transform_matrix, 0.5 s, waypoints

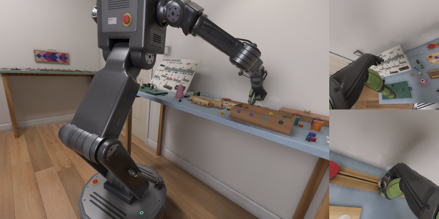R 520 -569 822, 6 11 -99, 87 -48 0, 13, tips 15 26 125, 15 65 126, 6 44 71, -10 40 63, -22 39 57. L 357 -57 1259, 0 0 -100, -100 0 0, 96, tips 15 12 123, 21 -106 124, 4 -106 125, -13 -107 122, -28 -104 102. Base. Camera -575 -528 1005, 85 45 -28, 49 -87 9
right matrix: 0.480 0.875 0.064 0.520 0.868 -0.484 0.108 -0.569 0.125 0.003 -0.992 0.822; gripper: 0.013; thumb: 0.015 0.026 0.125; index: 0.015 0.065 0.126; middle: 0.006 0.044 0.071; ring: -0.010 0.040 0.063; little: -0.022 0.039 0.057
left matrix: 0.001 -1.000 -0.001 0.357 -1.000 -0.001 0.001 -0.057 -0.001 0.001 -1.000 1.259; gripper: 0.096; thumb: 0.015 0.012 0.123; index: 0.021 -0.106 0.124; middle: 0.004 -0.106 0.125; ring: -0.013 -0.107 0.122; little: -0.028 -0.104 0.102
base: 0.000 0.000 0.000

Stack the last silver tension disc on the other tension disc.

right matrix: 0.480 0.875 0.063 0.519 0.868 -0.484 0.108 -0.563 0.125 0.003 -0.992 0.843; gripper: 0.000; thumb: 0.016 0.034 0.124; index: 0.016 0.058 0.125; middle: 0.006 0.044 0.068; ring: -0.010 0.041 0.060; little: -0.021 0.040 0.054
